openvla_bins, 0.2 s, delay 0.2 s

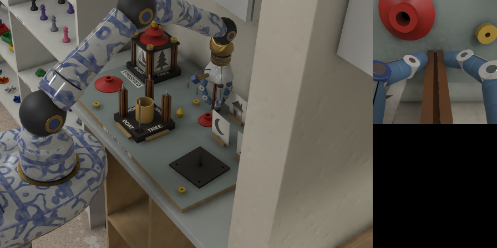R 92 -68 1910, -5 78 62, -9 -62 78, 21, tips 0 -18 148, 17 10 148, -15 9 148. Base. Camera 1173, 5 -78 -62

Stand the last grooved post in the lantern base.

128 126 127 128 128 128 5 128 133 125 122 124 124 135 124 123 128 128 128
